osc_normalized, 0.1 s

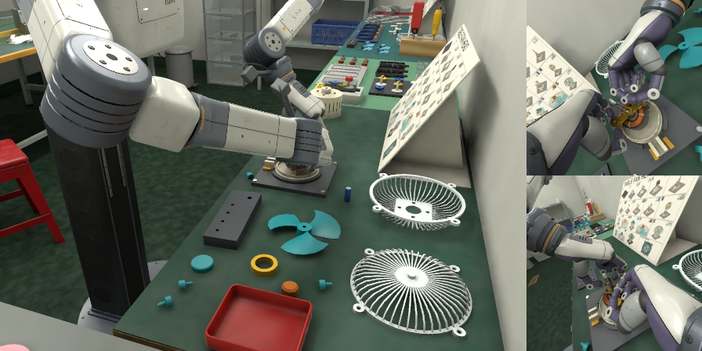R 425 -21 70, -60 51 -62, 64 77 1, 0, tips 20 39 105, 20 50 106, 6 44 71, -10 41 63, -22 39 57. L 432 37 60, 0 0 -100, -99 14 0, 13, tips 20 -27 108, 17 -66 108, 7 -44 66, -10 -42 58, -22 -41 53. Base. Camera 628 -820 459, -28 83 -48, 95 32 0

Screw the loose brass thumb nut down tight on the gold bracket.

[0.000, 0.000, 0.000, 0.000, 0.000, 0.000, 1.00, 0.000, 0.000, 0.000, 0.000, 0.000, 0.000, 0.000, 0.000, 0.000, 0.000, 0.000, 0.000, 0.000, 0.000, 0.000, 0.000, 0.000, 0.000, 0.000, 0.000, 0.000, 0.77, 0.000, 0.000, 0.000, 0.000, 0.000, 0.000, 0.000, -0.002, 0.009, 0.000, 0.005, 0.012, -0.001, 0.003, 0.008, 0.000, 0.000, 0.000]
